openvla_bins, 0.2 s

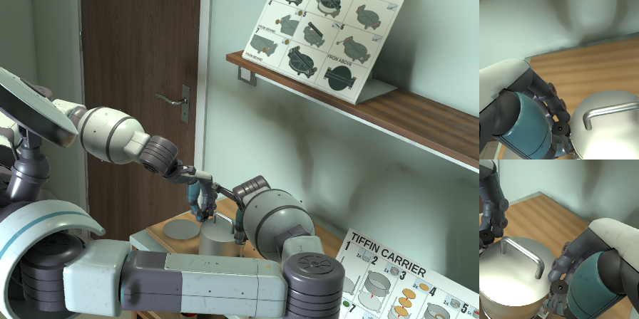R 8 209 1930, -29 79 55, 47 -38 79, 17, tips 20 41 152, 34 77 155, 9 79 153. L -105 152 2021, 15 93 34, -50 37 -78, 16, tips 21 -39 153, 34 -76 155, 9 -74 154. Base. Camera 2075, 7 -88 -47

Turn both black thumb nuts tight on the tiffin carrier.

128 128 128 128 128 128 4 127 126 128 128 128 128 128 128 128 128 127 128 127 145 137 2 128 126 127 128 128 127 128 129 127 128 128 128
